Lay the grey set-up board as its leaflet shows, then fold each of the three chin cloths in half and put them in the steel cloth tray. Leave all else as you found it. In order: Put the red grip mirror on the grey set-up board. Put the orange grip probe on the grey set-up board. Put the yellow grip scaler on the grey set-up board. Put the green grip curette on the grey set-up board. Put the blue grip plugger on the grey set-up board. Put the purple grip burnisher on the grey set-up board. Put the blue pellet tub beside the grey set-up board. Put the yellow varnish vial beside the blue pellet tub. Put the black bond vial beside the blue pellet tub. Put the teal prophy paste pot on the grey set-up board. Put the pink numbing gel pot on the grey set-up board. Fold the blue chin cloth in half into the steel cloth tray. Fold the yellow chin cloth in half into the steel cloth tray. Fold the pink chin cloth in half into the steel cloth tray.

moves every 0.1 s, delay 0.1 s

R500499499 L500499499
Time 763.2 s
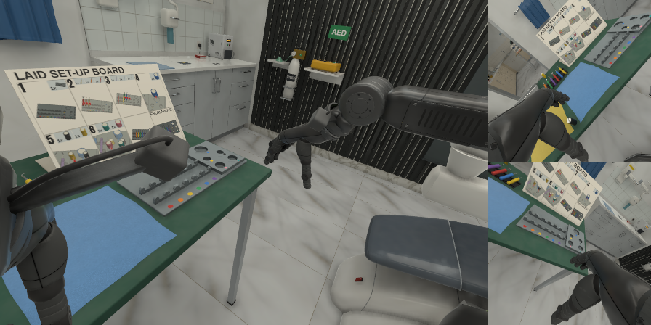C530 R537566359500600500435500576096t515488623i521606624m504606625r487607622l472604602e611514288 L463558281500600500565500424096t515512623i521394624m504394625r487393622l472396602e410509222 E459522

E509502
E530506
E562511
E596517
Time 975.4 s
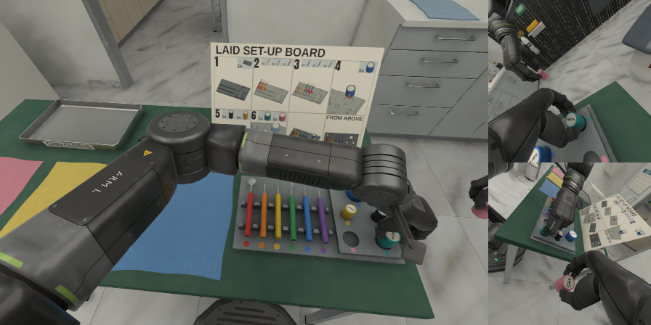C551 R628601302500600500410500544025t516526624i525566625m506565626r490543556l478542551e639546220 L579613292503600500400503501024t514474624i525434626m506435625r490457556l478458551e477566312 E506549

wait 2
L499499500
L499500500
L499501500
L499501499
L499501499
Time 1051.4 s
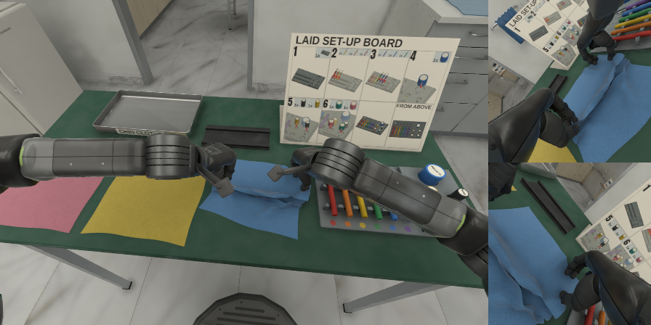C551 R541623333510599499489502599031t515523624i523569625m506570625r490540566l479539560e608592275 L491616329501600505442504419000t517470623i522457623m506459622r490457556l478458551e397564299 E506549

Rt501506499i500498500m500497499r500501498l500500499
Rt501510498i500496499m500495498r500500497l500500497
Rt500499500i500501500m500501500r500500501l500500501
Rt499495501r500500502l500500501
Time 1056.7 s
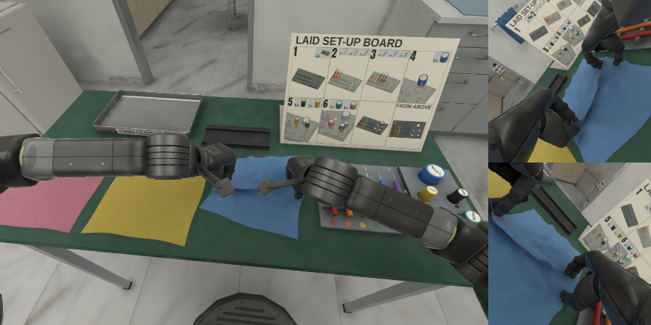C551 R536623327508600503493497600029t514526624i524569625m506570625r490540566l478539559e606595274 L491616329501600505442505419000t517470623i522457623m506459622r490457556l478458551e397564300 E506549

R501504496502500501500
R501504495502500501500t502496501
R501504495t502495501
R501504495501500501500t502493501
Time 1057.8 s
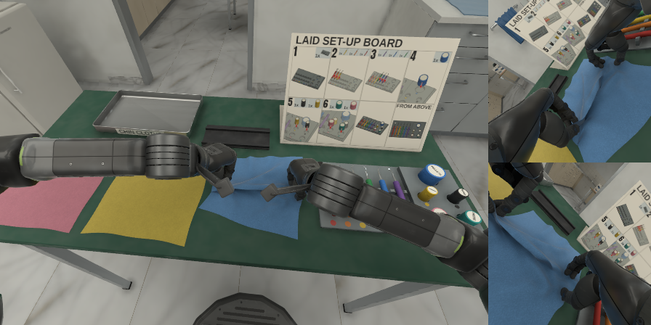C551 R537623326506600507493493600026t515529623i524569625m506570625r490540566l478539559e608596271 L491616329501600505442504419000t517470623i522457623m506459622r490457556l478458551e397564299 E506549

Rt502483502
hold
Rt502483502
Rt502483502
R500505495498499499500t502482502
R499506495497499498500
Rt501482502
Rt501481502
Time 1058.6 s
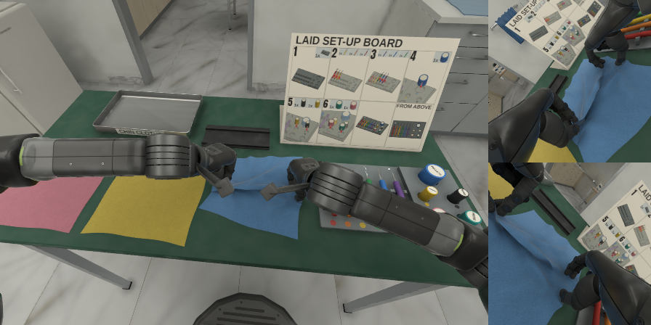C551 R537623325507600506493495600029t516526624i524569625m506570625r490540566l478539559e608596272 L491616329501600505442504419000t517470623i522457623m506459622r490457556l478458551e397564299 E506549

hold
R501507495
R501507495t502481501e503499498
hold
hold
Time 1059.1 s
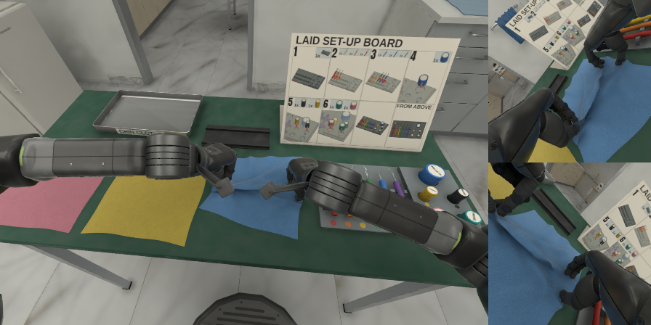C551 R536623326507600505493495600030t515525624i524569625m506570625r490540566l478539559e608595273 L491616329501600505442504419000t517470623i522457623m506459622r490457556l478458551e397564299 E506549

hold
Rt501481501
hold
Rt501480501
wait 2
R501508495498499500500
R501508495497499500500
R501508495
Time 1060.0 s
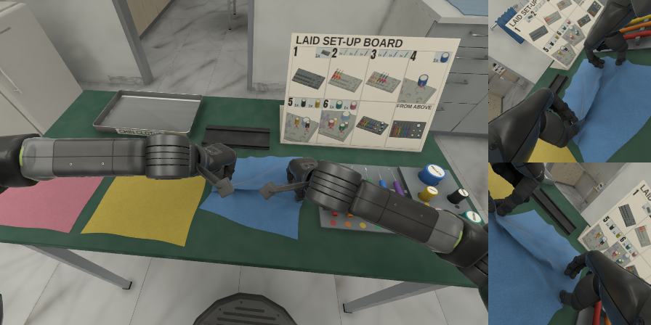C551 R536623326507600505493496600030t515525624i524569625m506570625r490540566l478539559e608595273 L491616329501600505442504419000t517470623i522457623m506459622r490457556l478458551e397564299 E506549

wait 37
Rt501481501
hold
hold
hold
hold
hold
hold
hold
hold
hold
hold
hold
hold
hold
hold
hold
hold
Rt501478500i500503500m500503500
R501508495498500499500t501477500
R500508495496500498500
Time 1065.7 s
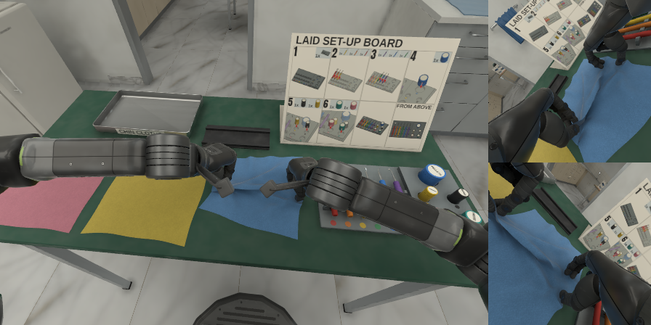C551 R537623326507600503492497600032t515524624i524570625m506571625r490540566l478539559e608595273 L491616329501600505442504419000t517470623i522457623m506459622r490457556l478458551e397564299 E506549

R500508495495500498500t501485501i500500501m500499500
R501508496495499498500t501508500i500496500m500495499r500500499l500500499
R501509497495499498500t501530496i499489498m500490497r500500497l501500497
Rt502540490i499483496m499486495
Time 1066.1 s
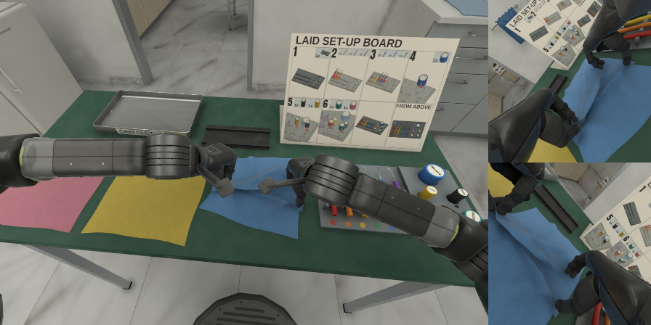C551 R536623326508600500492501600047t516510625i523573625m506571625r490540566l478539559e607594275 L491616329501600505442505419000t517470623i522457623m506459622r490457556l478458551e397564300 E506549

R501509496496500498500t502528491i499483496r500500497l501501497
Rt498485504i501502501m500511504r500500502l500500502
Ri501505502r500500502l500500502
Ri501507502m501511503r500500502
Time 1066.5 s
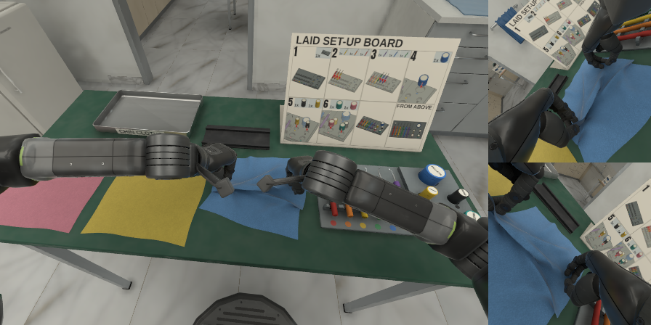C551 R536623326509600498493503600007t517542619i523568624m505561622r490540563l479540556e606594275 L491616329501600505442504419000t517470623i522457623m506459622r490457556l478458551e397564299 E506549

Ri501506502r500500501l500500502
Ri501505501r500500501
Ri501505501
R501510497
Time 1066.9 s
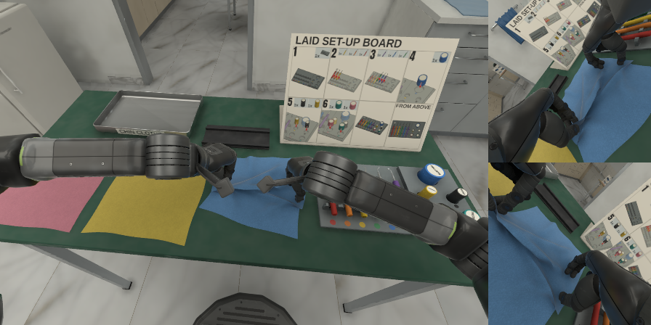C551 R536623326509600498492503600036t515521625i523571625m506572625r490540566l479539560e606594276 L491616329501600505442505419000t517470623i522457623m506459622r490457556l478458551e397564300 E506549

R501509496
R501509494i501506502
R500509493
R500510492
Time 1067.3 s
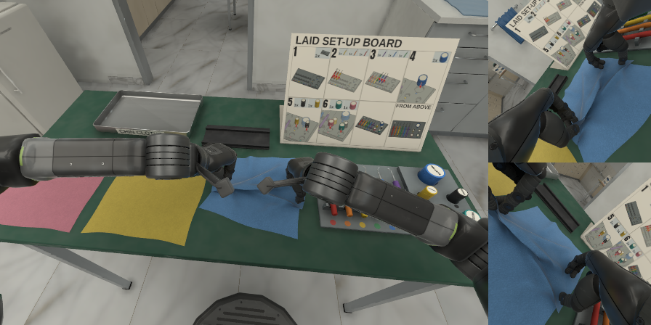C551 R536623325509600498493502600037t515521625i523574625m506572625r490540566l479539560e606594276 L491616329501600505442505419000t517470623i522457623m506459622r490457556l478458551e397564300 E506549

R500510492i502503501
R500510492i502501501
R499510491i502499500
R499510491i502496500
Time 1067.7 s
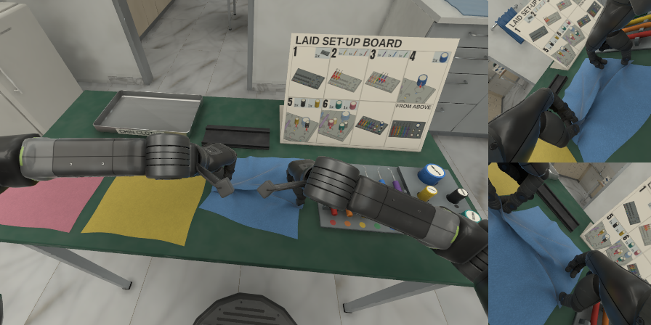C551 R536623323510600499493502600040t515521625i523579626m506572625r490540566l479539560e606595275 L491616329501600505442505419000t517470623i522457623m506459622r490457556l478458551e397564300 E506549

R498510490i502494500
R498510490i502491500
R498510491i501488499
R498510492i501484499
